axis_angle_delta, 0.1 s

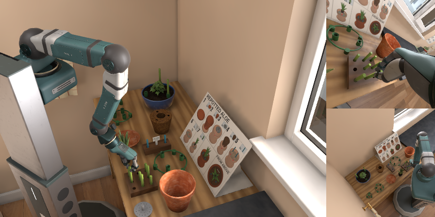R 134 -321 126, 0 0 -100, 18 -98 0, 4, tips 15 37 124, 21 53 125, 4 58 125. Base. Camera -568 -1023 1164, 65 47 -60, 57 -82 -3

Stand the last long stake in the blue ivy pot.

position: 0.0 0.0 2.9; rotation: 0.37 -0.93 0.07 0.2; gripper: 0.0; thumb: 0.0 0.4 0.0; index: 0.0 -0.3 0.0; middle: 0.0 -0.4 -0.1
